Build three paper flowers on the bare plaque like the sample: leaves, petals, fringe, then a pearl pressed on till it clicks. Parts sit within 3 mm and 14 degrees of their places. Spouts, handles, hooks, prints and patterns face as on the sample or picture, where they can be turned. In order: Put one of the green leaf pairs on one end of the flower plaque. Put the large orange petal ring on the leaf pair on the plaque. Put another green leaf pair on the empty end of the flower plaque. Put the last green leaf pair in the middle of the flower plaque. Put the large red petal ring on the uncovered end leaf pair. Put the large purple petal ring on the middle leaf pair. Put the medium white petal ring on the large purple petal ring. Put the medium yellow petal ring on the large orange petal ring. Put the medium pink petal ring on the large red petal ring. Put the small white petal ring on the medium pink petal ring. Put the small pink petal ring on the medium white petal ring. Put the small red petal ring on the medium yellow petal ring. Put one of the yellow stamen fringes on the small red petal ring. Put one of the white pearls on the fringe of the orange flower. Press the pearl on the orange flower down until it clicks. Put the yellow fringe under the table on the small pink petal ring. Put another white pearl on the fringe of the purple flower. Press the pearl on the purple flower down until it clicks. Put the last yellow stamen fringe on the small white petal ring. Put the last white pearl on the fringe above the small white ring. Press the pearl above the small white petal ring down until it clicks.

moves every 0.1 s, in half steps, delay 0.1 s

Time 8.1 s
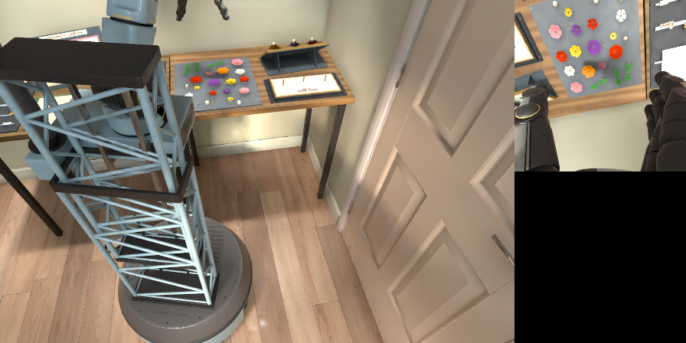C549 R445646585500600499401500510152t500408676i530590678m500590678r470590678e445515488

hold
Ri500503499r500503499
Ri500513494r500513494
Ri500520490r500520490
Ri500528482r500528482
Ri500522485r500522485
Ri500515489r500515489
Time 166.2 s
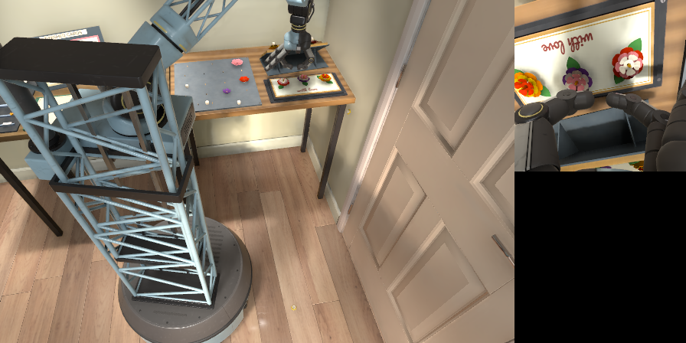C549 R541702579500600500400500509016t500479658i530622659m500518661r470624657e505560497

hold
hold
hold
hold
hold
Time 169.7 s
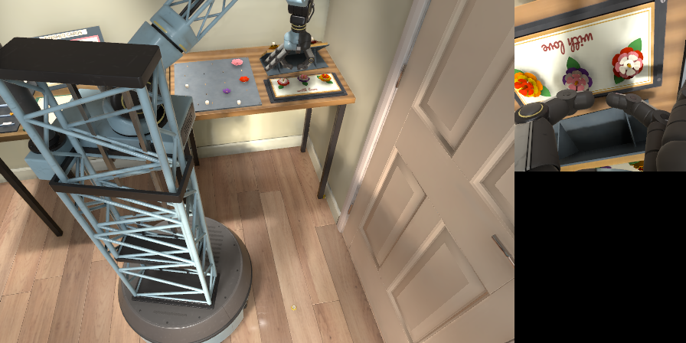C549 R541702579500600500400500509016t500479658i530622659m500518661r470624657e505560497

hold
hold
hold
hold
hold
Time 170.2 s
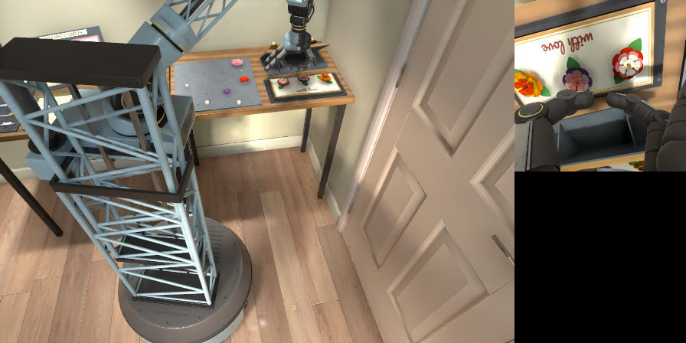C549 R541702579500600500400500509016t500479658i530622659m500518661r470624657e505560497

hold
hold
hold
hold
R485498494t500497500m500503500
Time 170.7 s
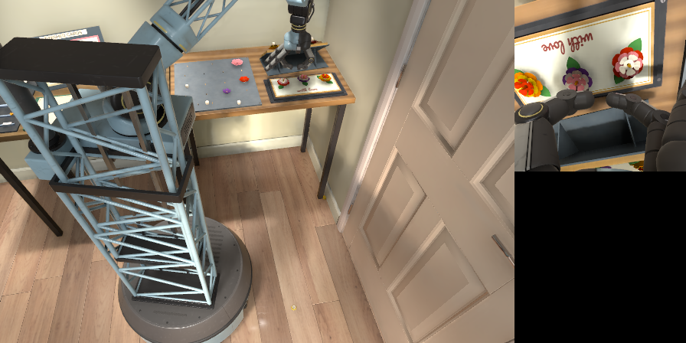C549 R541702579500600500400500509016t500479658i530622659m500518661r470624657e505560497

R465498488500504500500t500493500m500506500
R436498477502512500500m500507500
R409500468500518502500
R390498459500522502500
R380498456500526502500
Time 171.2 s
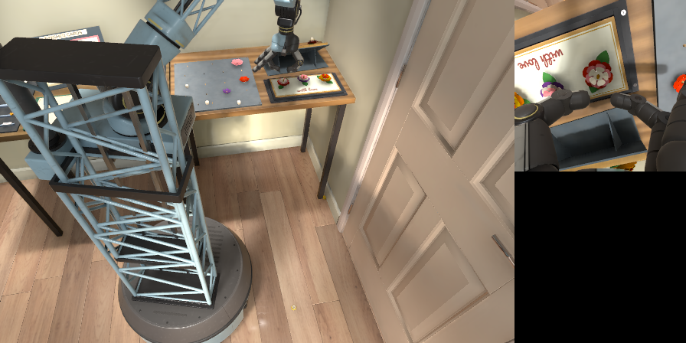C549 R528702575500600500401500517028t500473658i530622659m500525661r470624657e499553497

R374498454500528502500
R374500454500528502500
R374500455500528504500
R376500456500528504500
R376498456500526502500
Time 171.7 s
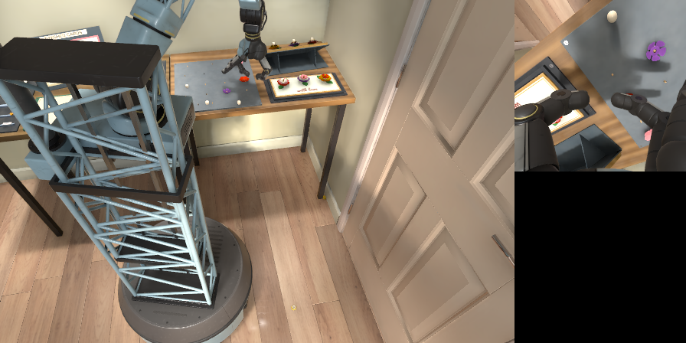C549 R495702562499600501409499542030t500473658i530622659m500526661r470624657e480537499

R374498455500526502500
R374500455500528504500
R376500454500528504500
R378500456500526502500
R380500456500526502500
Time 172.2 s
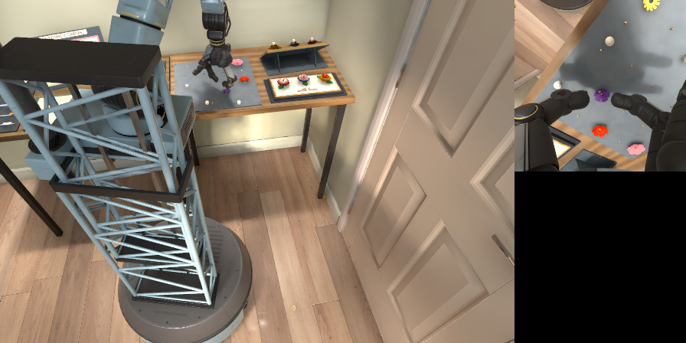C549 R457702549498600503425497567030t500473658i530622659m500526661r470624657e458527502

R382506458500526502500e431486508
R388512459500524502500e438494513
R407528465500518502500e440510529
R432544476500512502500
R463546488500506502500
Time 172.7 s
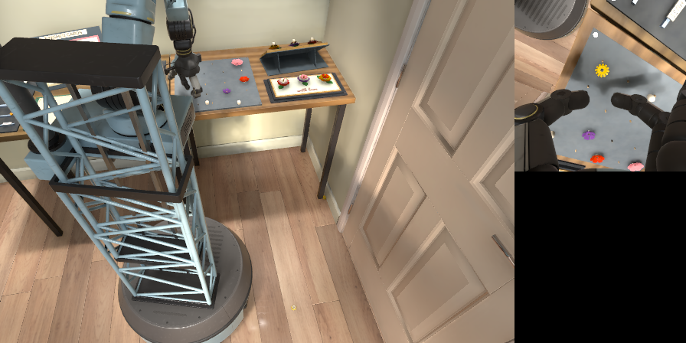C549 R429707538498600504441496581030t500473658i530622659m500526661r470624657e436525506

R487534494
R498518498
hold
hold
hold
